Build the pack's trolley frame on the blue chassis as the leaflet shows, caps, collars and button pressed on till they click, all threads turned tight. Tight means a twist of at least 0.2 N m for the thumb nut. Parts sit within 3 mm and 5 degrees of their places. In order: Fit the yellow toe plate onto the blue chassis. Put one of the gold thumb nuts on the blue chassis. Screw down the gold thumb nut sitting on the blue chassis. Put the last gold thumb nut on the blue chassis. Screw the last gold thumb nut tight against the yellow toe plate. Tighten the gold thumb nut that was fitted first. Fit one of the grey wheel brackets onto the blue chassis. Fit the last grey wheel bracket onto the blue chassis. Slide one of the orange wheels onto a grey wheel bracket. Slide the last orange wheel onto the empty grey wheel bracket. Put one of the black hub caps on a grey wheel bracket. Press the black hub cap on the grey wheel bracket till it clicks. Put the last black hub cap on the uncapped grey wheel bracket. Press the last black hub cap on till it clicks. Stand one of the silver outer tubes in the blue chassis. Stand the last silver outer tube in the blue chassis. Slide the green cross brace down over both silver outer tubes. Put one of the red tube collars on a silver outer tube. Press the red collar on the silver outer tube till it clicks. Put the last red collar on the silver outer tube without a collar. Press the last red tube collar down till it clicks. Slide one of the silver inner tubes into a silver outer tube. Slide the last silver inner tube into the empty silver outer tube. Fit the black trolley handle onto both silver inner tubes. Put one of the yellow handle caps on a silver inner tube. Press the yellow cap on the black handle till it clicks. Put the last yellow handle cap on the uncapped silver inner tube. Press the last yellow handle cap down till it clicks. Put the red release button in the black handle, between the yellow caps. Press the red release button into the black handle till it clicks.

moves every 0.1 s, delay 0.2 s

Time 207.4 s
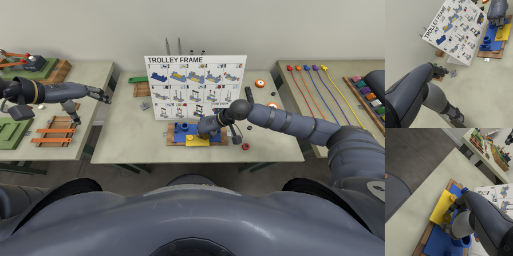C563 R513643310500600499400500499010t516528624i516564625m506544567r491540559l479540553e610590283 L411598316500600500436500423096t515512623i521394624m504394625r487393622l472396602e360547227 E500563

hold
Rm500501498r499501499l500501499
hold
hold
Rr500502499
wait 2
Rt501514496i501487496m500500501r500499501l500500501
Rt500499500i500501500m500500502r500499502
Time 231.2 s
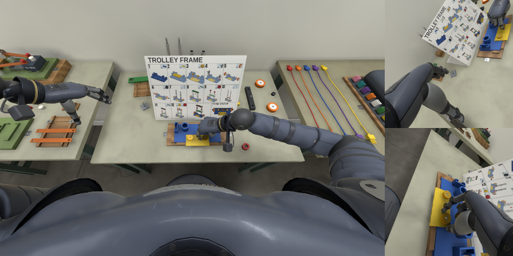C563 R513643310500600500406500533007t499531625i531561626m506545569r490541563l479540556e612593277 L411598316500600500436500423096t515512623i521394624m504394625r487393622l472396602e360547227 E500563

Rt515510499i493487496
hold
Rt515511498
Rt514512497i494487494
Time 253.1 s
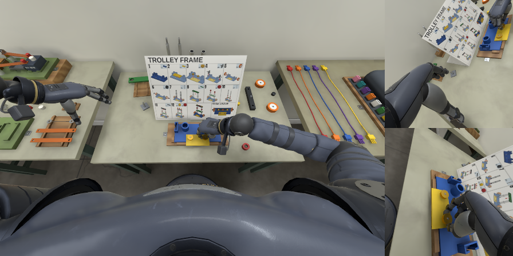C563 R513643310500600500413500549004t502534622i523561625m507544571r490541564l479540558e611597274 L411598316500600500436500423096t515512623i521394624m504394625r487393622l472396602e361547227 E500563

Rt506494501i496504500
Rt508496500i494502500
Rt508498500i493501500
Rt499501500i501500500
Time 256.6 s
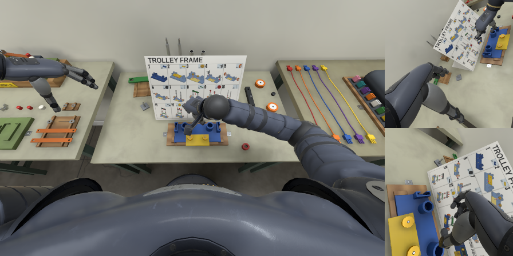C563 R500626327513598513432500574033t516515613i515581614m506544574r490540566l478539559e589600293 L411578316500600500436500423096t515512623i521394624m504394625r487393622l472396602e360547229 E500563

Rt501510495i501491498m500500498r500500498l500500498
Rt500498500i500501499m501500500r500500501l500500501
Rt500503500i501496496m500500499r500500499l500501499
Rt500494497i499506497m500500502r500500502l500500502
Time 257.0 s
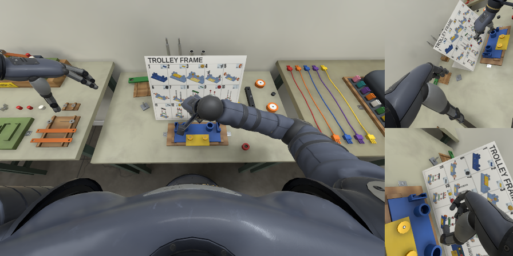C563 R499625328516598515435499576020t516523609i516571611m506544572r490540564l479539558e584600295 L411578316500600500436500423096t515512623i521394624m504394625r487393622l472396602e360547229 E500563

Rt500495497i499505498 B500500501
R500500500i499506500 B499500508
Rt500497500 B497500519
B496500532
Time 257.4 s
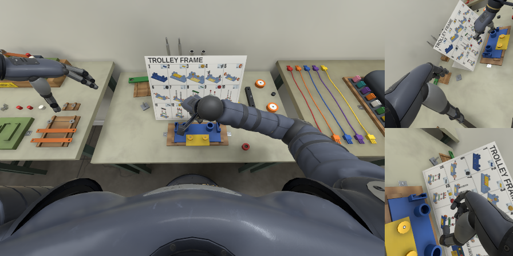C563 R499625328516598515435499576026t516519607i516575607m506544574r490540566l479539560e585600295 L411578316500600500436500423096t515512623i521394624m504394625r487393622l472396602e360547229 E500563

R498499499 B494500543
L498500499 B493500552
B491500560
R500500499 B491499567
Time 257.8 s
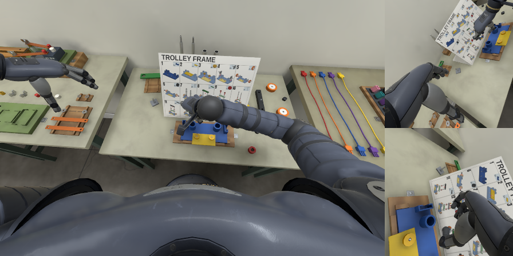C563 R499625328516598515435499576031t516516607i516578608m506544574r490540566l479539560e586600294 L411578316500600500436500423096t515512623i521394624m504394625r487393622l472396602e360547232 E500563

B490499573
L500500499 B489499576
L500500499 B489499577
B490499576
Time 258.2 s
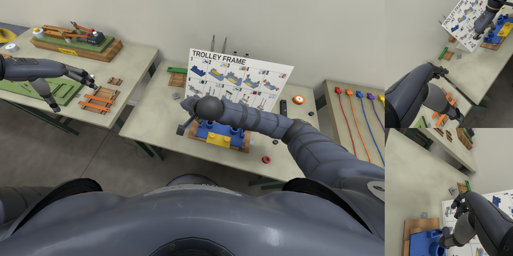C563 R499625328516598515435499576031t516516607i516578608m506544574r490540566l479539560e586600293 L411578315500600500436500423096t515512623i521394624m504394625r487393622l472396602e361547233 E500563

B490499574
B490499570
B491499564
B492499556
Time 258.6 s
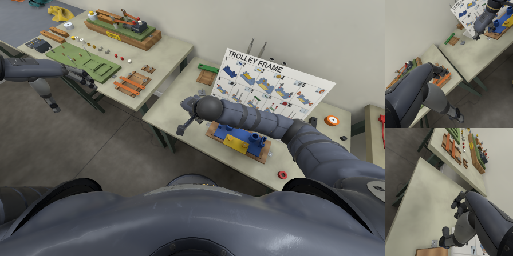C563 R499625328516598515435499576031t516516607i516578608m506544574r490540566l479539560e586600293 L411578315500600500436500423096t515512623i521394624m504394625r487393622l472396602e361547233 E500563

B493500547
B495500537
L502500501 B497500527
R501500501 B498500515
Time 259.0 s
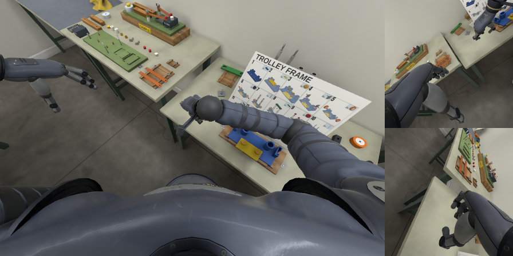C563 R499625328516598515435499576031t516516607i516578608m506544574r490540566l479539560e585600295 L411578315500600500436500423096t515512623i521394624m504394625r487393622l472396602e361547231 E500563

R502500501 L501500502
L501499501
hold
hold
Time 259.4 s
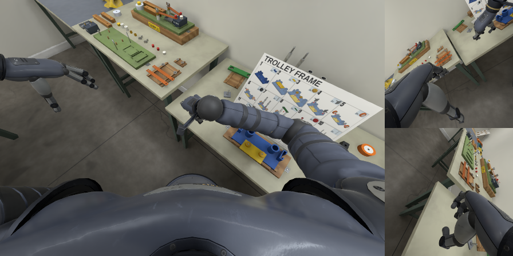C563 R499625328516598515435499576031t516516607i516578608m506544574r490540566l479539560e585600295 L411578316500600500436500423096t515512623i521394624m504394625r487393622l472396602e360547229 E500563

hold
R508504510502504498500
R517508521504509495500
R524512529505513494500
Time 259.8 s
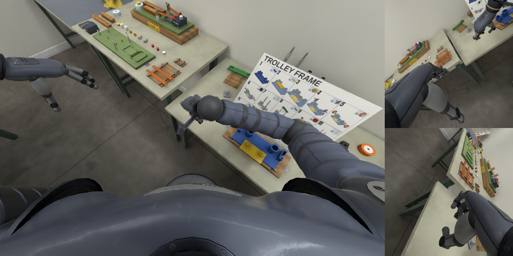C563 R499625329516597515436499577031t516516607i516578608m506544574r490540566l479539560e585600295 L411578316500600500436500423096t515512623i521394624m504394625r487393622l472396602e360547229 E500563

R526513532505515493500
R527514534505515492500
R527513534505515491500
R527514534504515491500
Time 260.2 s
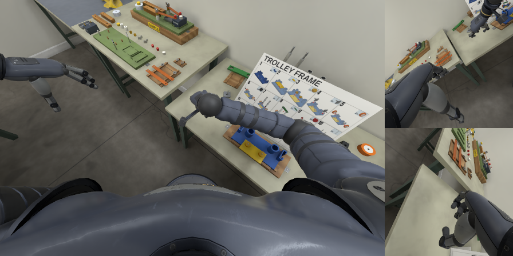C563 R510630341529594517452499588031t516516607i516578608m506544574r490540566l479539560e586600295 L411578316500600500436500423096t515512623i521394624m504394625r487393622l472396602e360547229 E500563

R527514535504515491500e493495508
R527514535504515491500
R527513535503515490500
R527514535502515490500
